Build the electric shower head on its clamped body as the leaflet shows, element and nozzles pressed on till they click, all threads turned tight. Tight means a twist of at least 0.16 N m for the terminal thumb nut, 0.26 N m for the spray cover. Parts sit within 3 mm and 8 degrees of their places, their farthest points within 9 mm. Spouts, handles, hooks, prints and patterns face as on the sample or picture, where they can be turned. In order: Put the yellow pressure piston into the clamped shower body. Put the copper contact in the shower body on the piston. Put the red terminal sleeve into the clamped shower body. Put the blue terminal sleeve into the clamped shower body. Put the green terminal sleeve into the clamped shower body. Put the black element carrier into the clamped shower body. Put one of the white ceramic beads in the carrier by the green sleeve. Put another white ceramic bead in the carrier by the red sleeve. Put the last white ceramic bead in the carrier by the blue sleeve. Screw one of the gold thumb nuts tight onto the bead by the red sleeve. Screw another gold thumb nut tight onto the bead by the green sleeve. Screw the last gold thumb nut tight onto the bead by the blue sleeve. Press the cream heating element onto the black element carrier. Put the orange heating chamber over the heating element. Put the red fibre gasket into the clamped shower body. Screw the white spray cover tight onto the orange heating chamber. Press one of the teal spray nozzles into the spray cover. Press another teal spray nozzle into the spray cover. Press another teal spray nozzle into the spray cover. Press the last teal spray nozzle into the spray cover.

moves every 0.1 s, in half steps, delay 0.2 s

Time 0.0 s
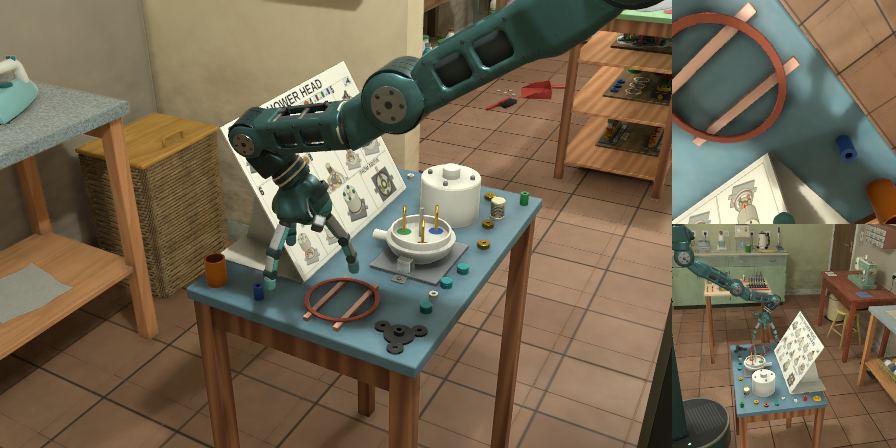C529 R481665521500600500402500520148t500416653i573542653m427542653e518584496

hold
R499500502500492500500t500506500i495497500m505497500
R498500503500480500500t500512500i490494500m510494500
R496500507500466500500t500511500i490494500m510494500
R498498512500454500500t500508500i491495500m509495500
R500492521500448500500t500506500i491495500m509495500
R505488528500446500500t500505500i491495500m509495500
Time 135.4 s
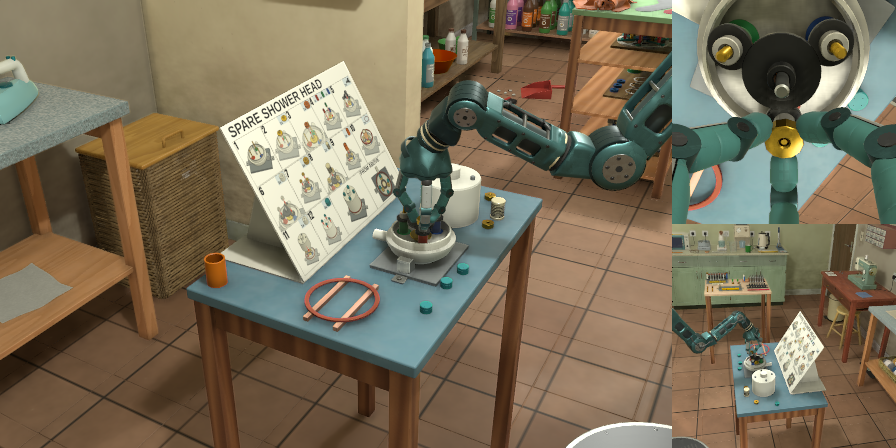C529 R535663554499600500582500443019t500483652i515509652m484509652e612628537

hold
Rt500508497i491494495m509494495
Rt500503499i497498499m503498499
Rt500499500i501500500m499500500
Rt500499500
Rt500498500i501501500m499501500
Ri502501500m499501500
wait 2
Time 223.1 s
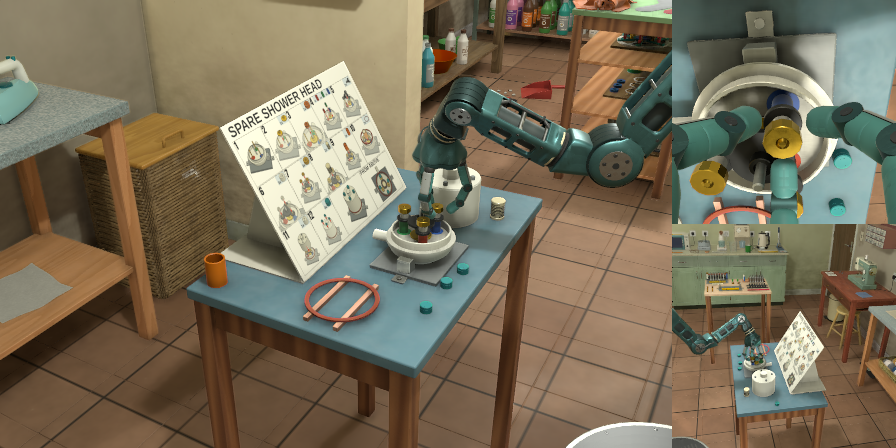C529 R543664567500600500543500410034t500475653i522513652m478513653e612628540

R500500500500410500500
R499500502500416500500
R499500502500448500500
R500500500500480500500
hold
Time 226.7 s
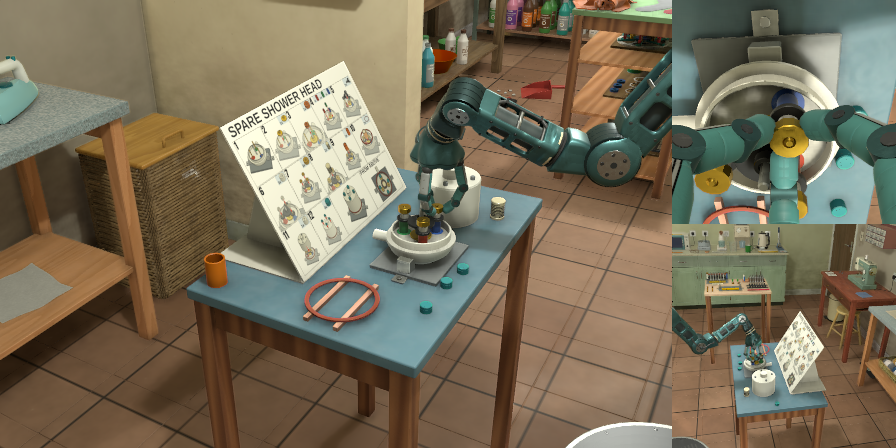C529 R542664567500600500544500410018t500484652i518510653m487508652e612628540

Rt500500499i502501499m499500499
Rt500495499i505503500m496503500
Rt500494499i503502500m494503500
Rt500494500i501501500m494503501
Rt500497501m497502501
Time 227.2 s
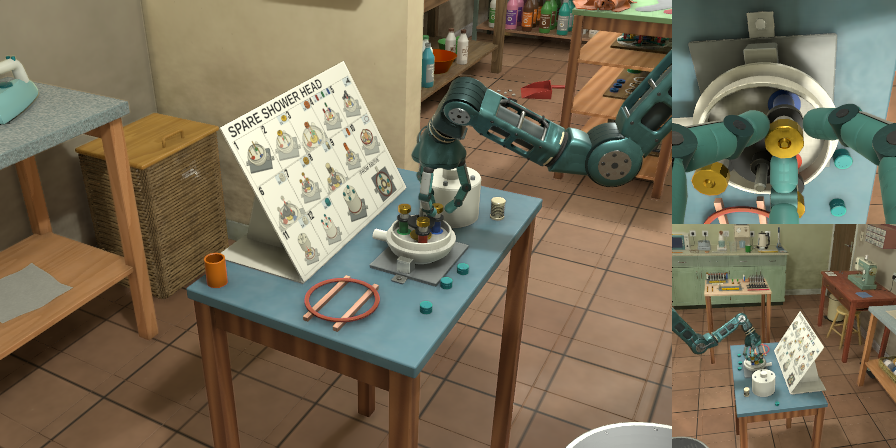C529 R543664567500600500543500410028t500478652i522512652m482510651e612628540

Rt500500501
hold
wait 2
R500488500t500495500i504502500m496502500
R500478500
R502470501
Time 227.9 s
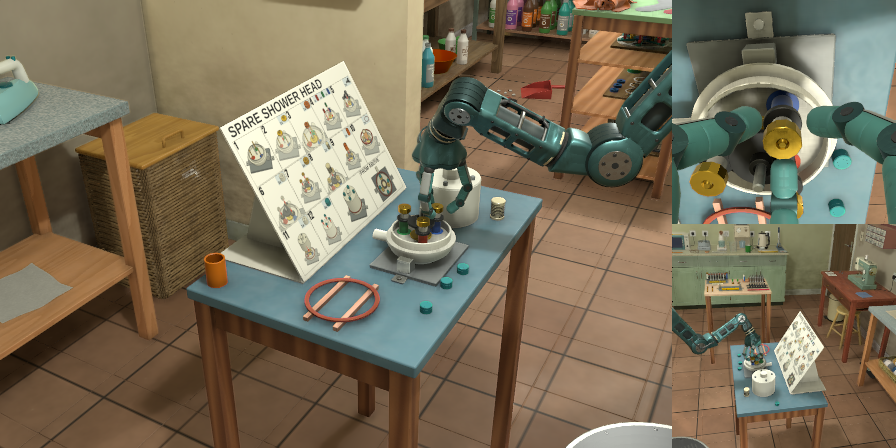C529 R543664567501600500543500410034t500475653i522513652m478513652e612628540

R506470506500502500500
R521478516500504500500
R537488528500506500500
R556500543500506500500
R571508553500508500500
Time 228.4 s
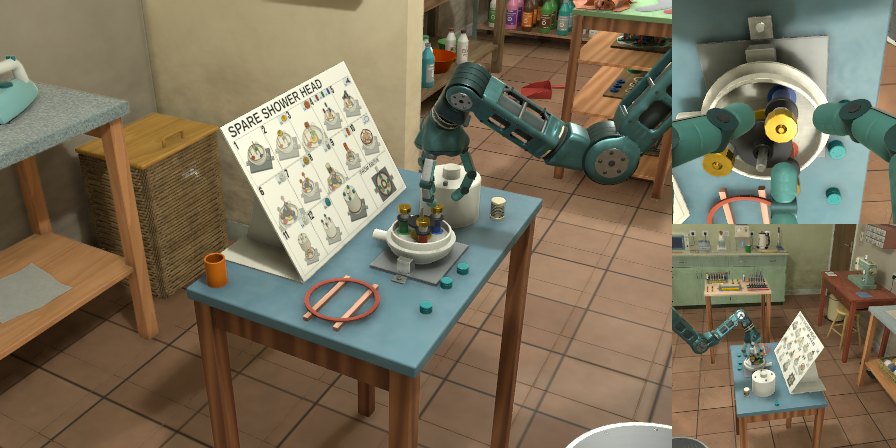C529 R546657569500600500541500409043t500470653i526515652m474515653e613628542

R579512560500512500500
R579512560500516500500
R580512561501516498500
R580512561501514498500
R571522565500510500500
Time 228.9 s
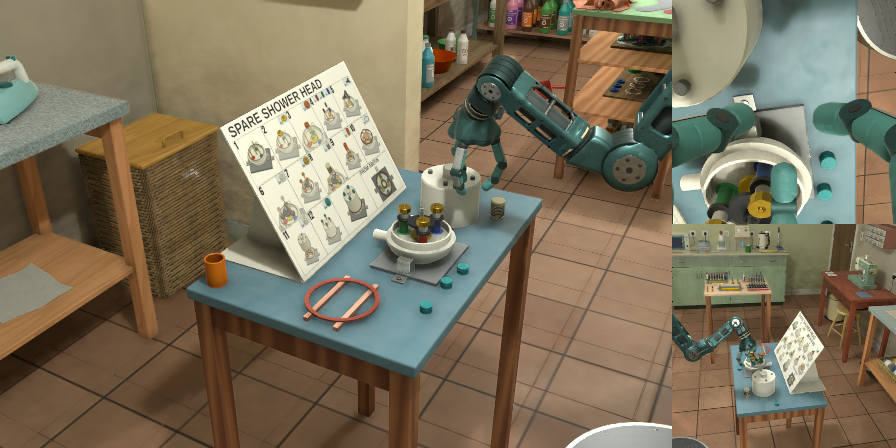C529 R566659584499600500531500405043t500470653i526515652m474515653e626634546

R558532569
R538544558501496498500
R519548543501490498500
R508542523501490498500
R502530508
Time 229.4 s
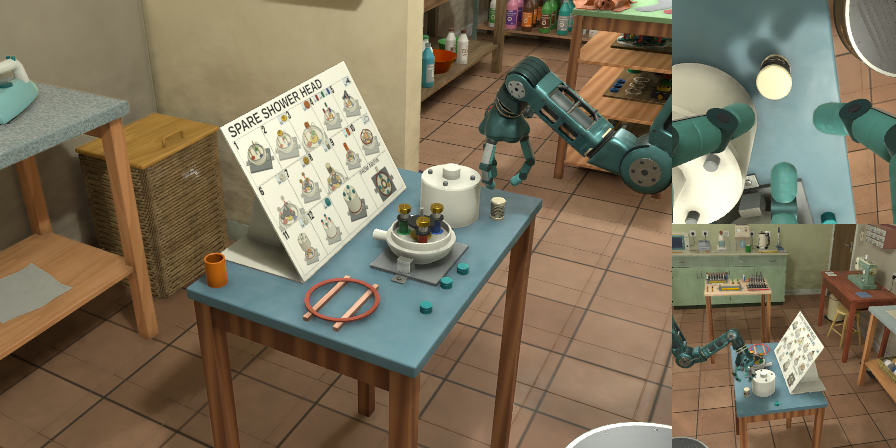C529 R581668600500600500528500404043t500470653i526515652m474515653e635636548

R500516500502498501500
hold
hold
hold
R500506500
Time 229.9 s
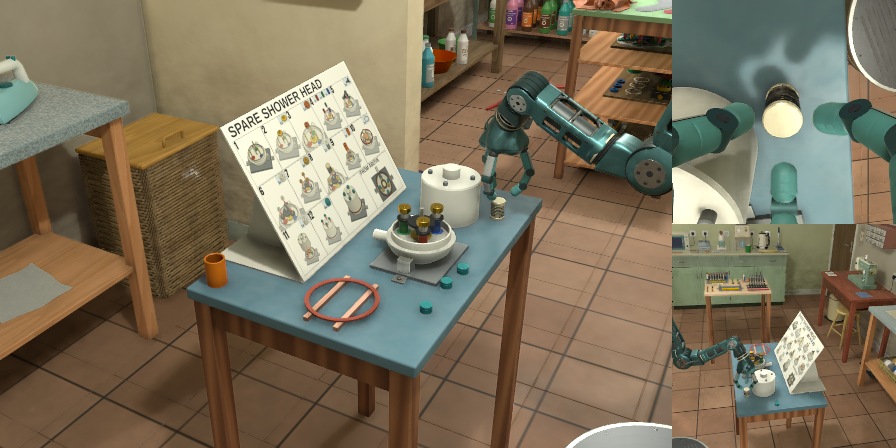C529 R581673602500600500531500405043t500470653i526515652m474515653e636637547

R500516500
R500526500
R500530500
R500526500
R498518499
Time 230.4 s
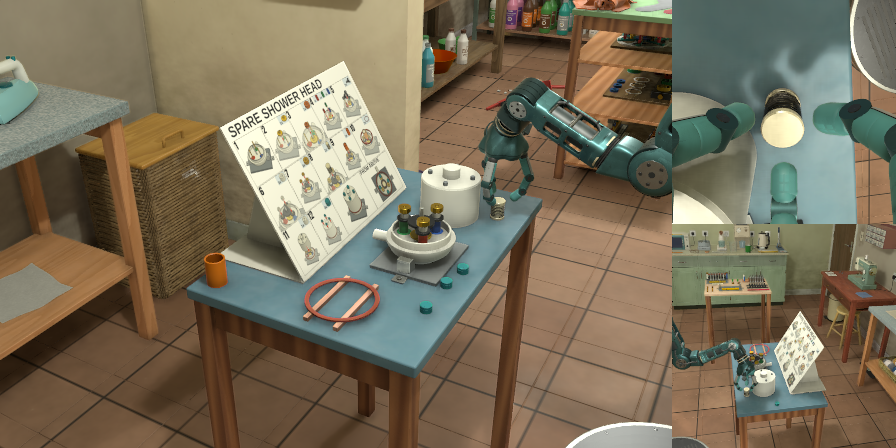C529 R581678602500600500531500405043t500470653i526515652m474515653e637637547

hold
R500502500
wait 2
Rt500503500i498499500m503499500
Rt500505500i496498500m504497500
Rt500505500
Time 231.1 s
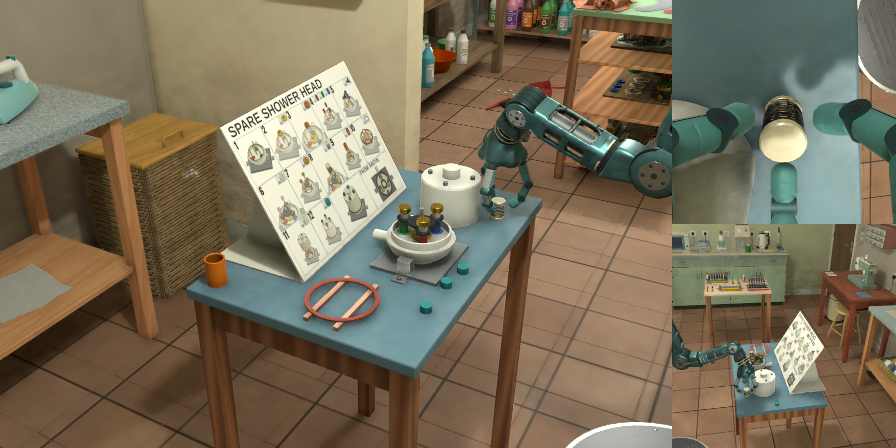C529 R581680602500600500531500405042t500471653i526515652m475515653e638637546

Rt500505500i496498500m504497500
Rt500505500i496498500m504497500
Rt500505500i496498500m504497500
Rt500505500i496498500m505497500
Rt500501500i499500500m502499500
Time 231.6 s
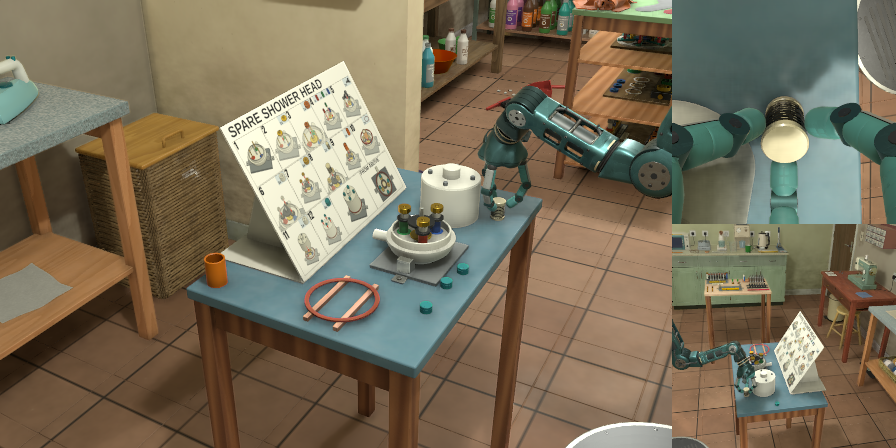C529 R581680602500600500531500405027t500479653i520511653m481511653e638637546

Rt500513494i484491492m516491491
Rt500525485i470483479m530483478
Rt500532479i462478469m538478467
Rt500529481i465480471m536479470
Rt500527482m535480471
Rm535480472
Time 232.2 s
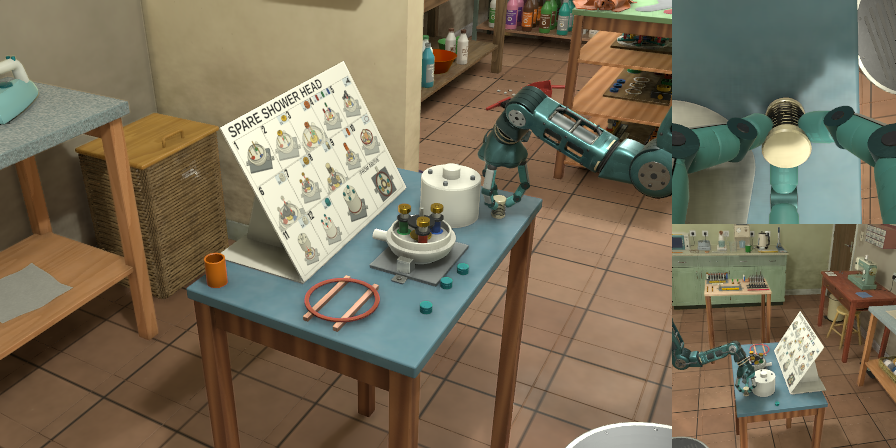C529 R581680602500600500531500405018t500484650i517510651m485509650e638637546

R500500500t500527483
R500498500
R500488500
R499474497500502500500
R495456488500512500500
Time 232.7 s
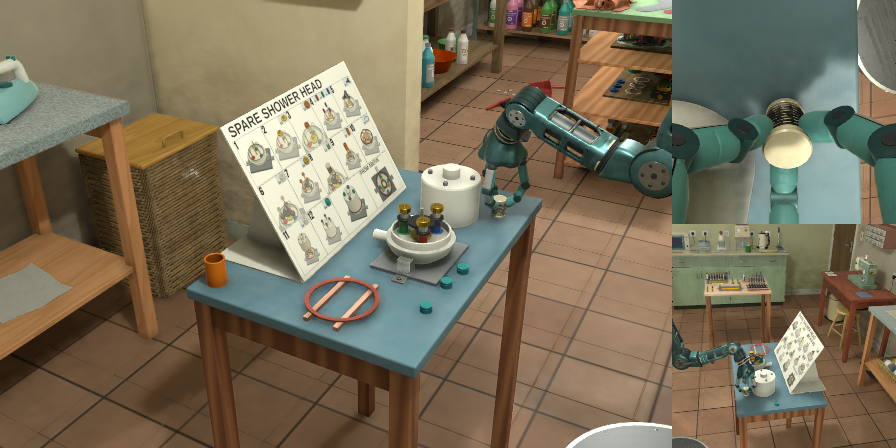C529 R581679602500600500531500405018t500484650i517510651m485509650e638637546

R490444474500520500500
R476438452500522500500
R461440435500518500500
R442448431498510499500
R428456437498504499500
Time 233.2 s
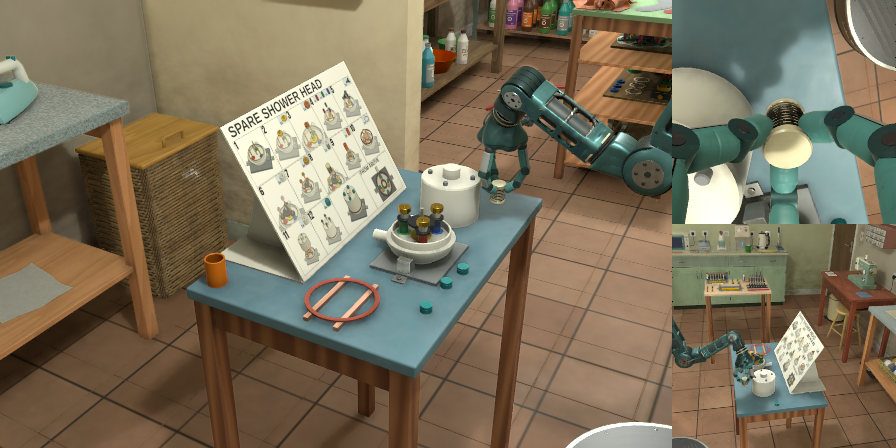C529 R577665593500600501517501401018t500484650i517510651m485509650e632636546

R418460445
R414462449498502499500
R416462446500504500500
R418464442499506502500
R420468442499506502500
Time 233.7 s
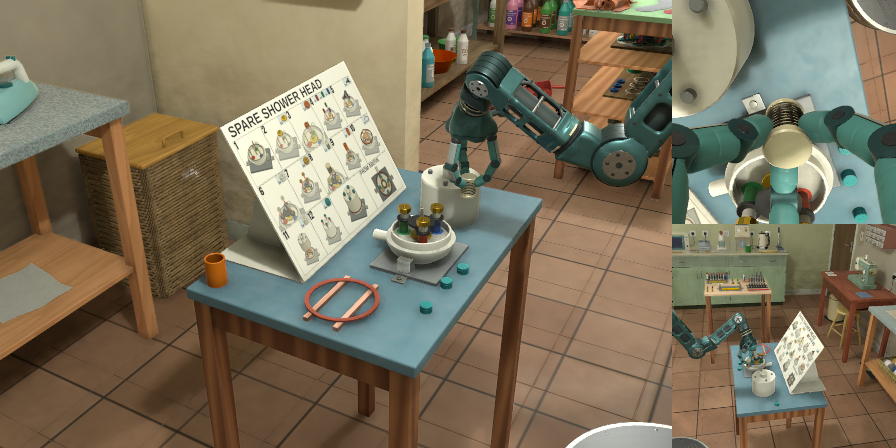C529 R555655578500600500514500401018t500484650i517510651m485509650e614628544

R424474444500508500500i464480470m535481472
R435486452500506500500
R449494464499506502500m535481472
R471506479m535481472
R487512490499502502500i464480470m535481472
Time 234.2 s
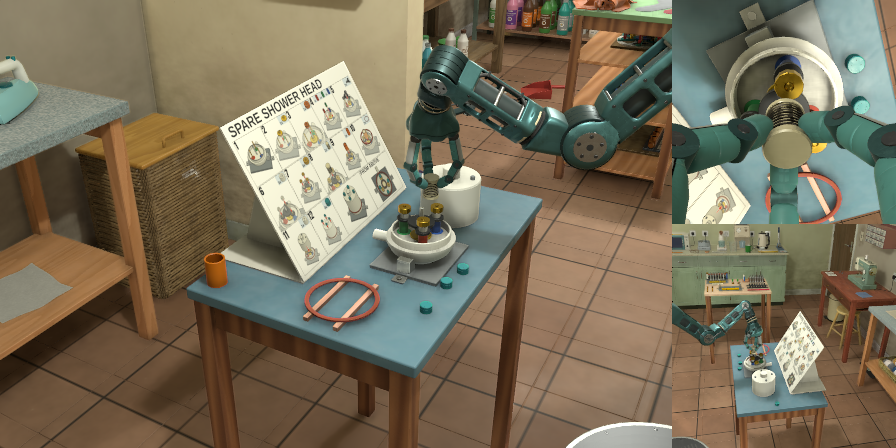C529 R537649564500600500508500400018t500484650i517510651m485509650e598618539

R497510498i464480470m535481472
Ri464480470m535481472
Ri464480470m535482472
R500500500i464480470m535482472
R500502500i464480470m535482472
R500506500i464480470m535482472
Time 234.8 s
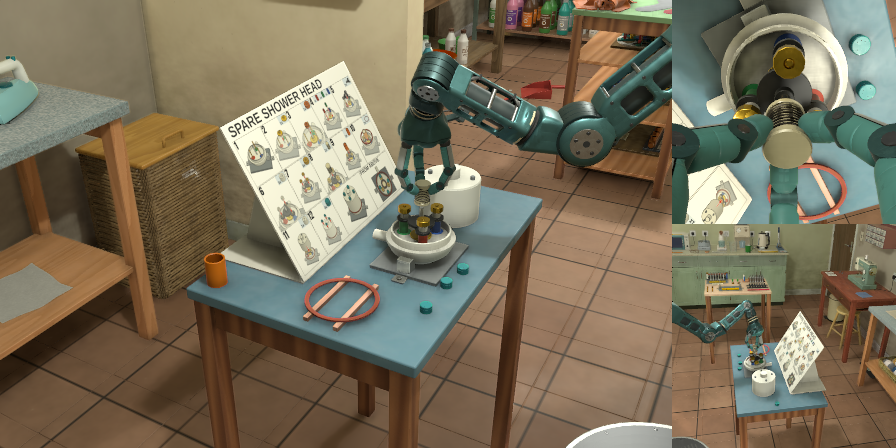C529 R535651563499600500507500400018t500484650i517510651m485509650e598618539

R500512500498500499500i464480470m535482472
R500516500i464480470m535482472
R499516502i464480470m535482473
R500516500i464480470m535482473
R502516501i464480470m535482473
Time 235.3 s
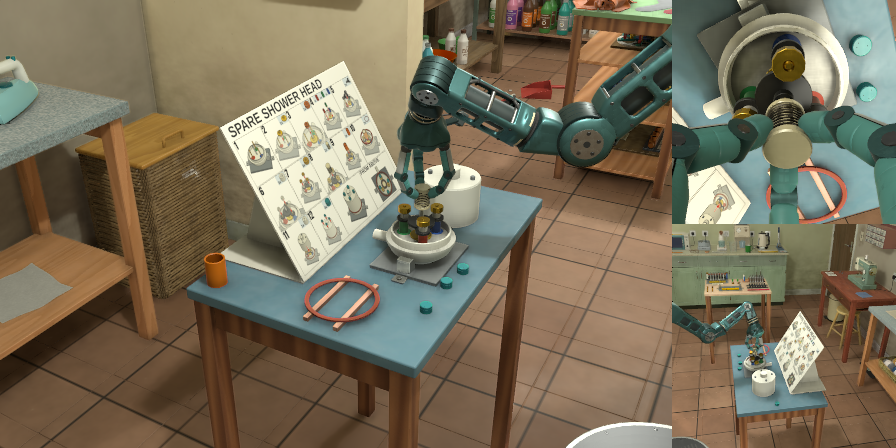C529 R535654563500600499507499400018t500484650i517510651m485509650e598618539

R501516498i464480470m535482473
R500514500i464480470m535482473
R500508500i464480470m535482473
Ri464480470m535482473
Ri464480470m535482473
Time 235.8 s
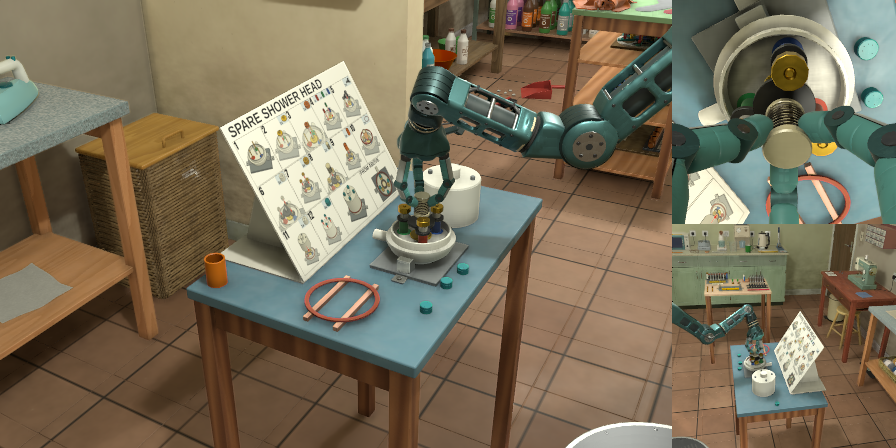C529 R535658563500600499507499400018t500484650i517510651m485509650e599619539

Ri464480470m535482473
R500502500i464480470m535482473
R500506500i464480470m535482473
R500510500i464480470m535483473
R501514498i464480470m535483473
R501520498t500526484i464480470m535483473
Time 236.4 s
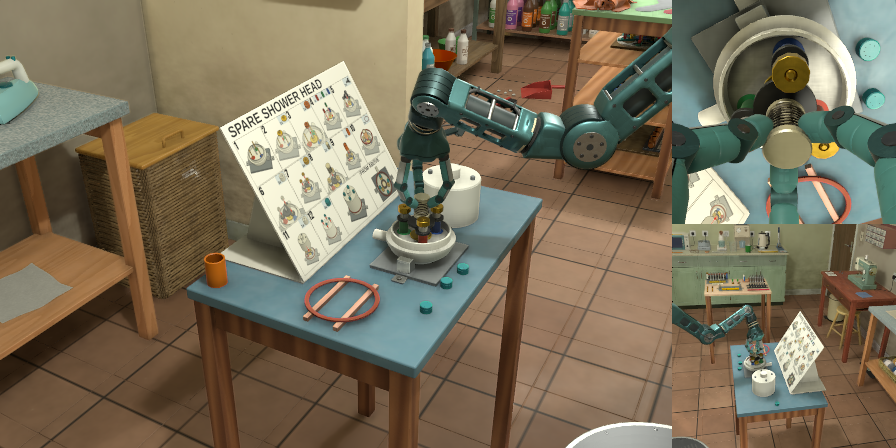C529 R535658563499600499507499400018t500484650i516510650m485509650e599619539

R500524500i464480470m535483473
R501526498i464481470m535483474
R501526498t500527482i465480472m534480472
hold
hold
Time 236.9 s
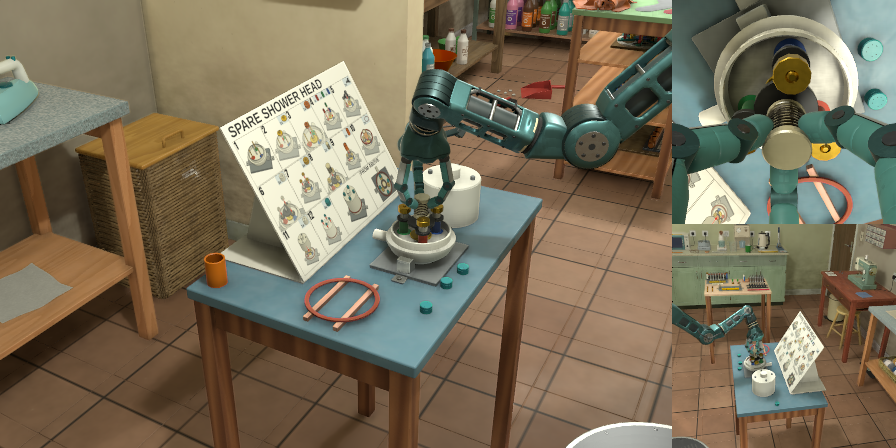C529 R535659563499600499507500400018t500484650i516510650m485509650e599619539

R501510498
R501496498
R499494497
hold
R501494498502500501500
hold
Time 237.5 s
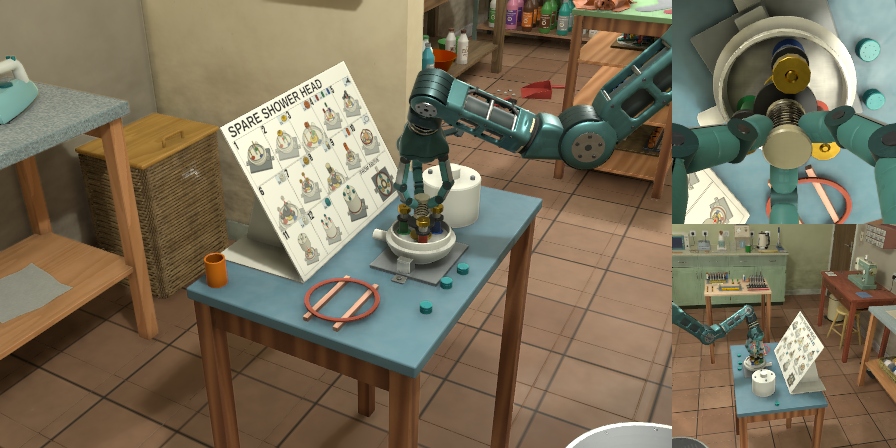C529 R535659563500600499506499400018t500484650i517510650m485509650e599619539

Rt500521488i472484481m527484481
Rt500508496i490494495m510494495
R501496498t500499500i500500501m500500501
Ri501500500m499500500
Rt500499499i501500499m499500499
Rt500499499i501501499m499501499
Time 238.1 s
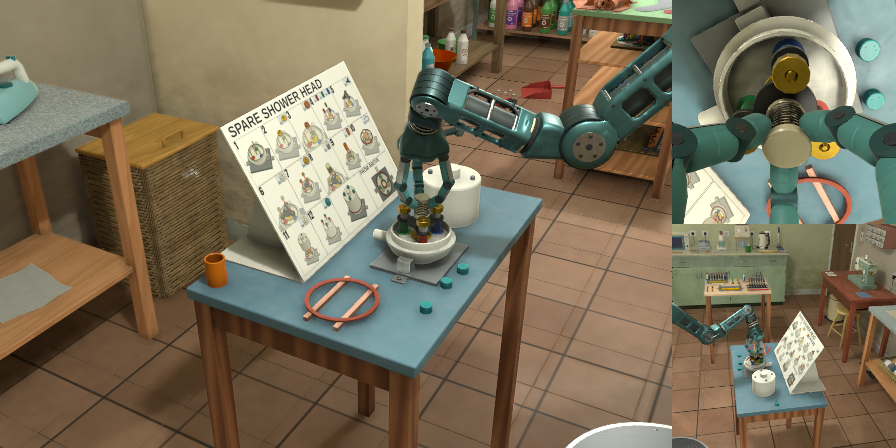C529 R535658563500600499506499400021t500482651i518510651m484509651e599619539

Rt500495500i504502500m496502500
Rt500492501i506503501m494504501
Rt500492501
R500500500t500496501m496502501
hold
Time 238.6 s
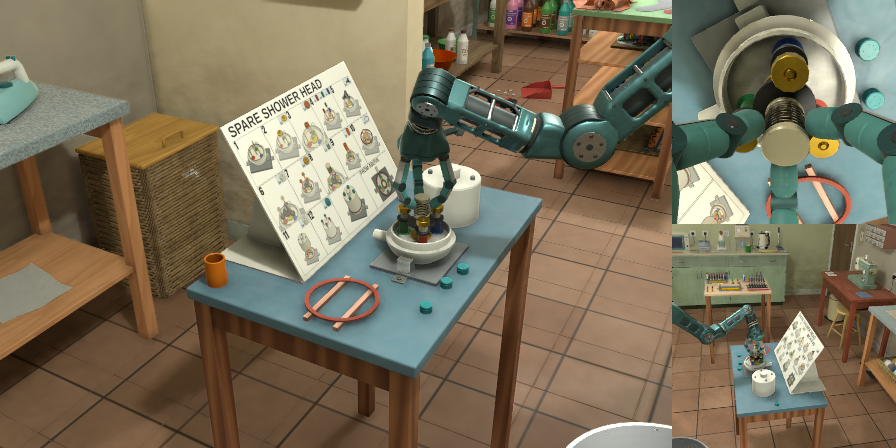C529 R535658563500600499507499400035t500474651i523513652m478513651e599619539

Rt500500501
hold
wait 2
R500488500t500494500i505503501m494503501
R500476500
R498468503i504502500
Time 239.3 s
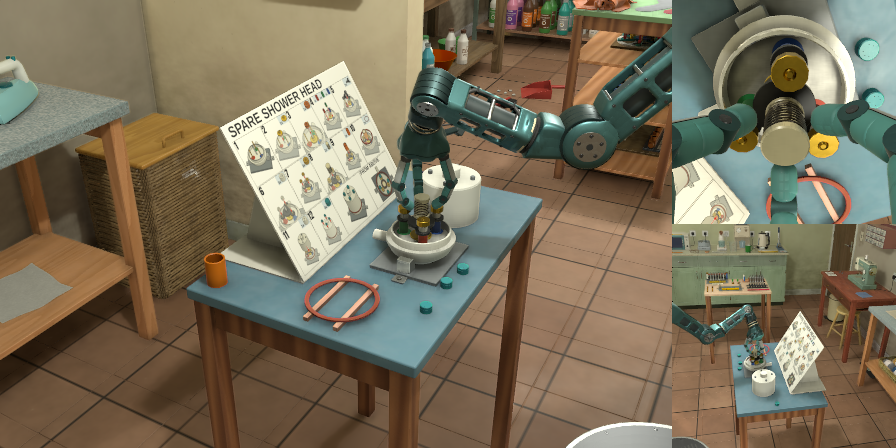C529 R535657563500600499506499400042t500470653i526515652m475515652e599619539

R499466511500498500500m498501500
R495472525501494498500
R492480539500492500500
R492486539500492500500
R494490531500494500500
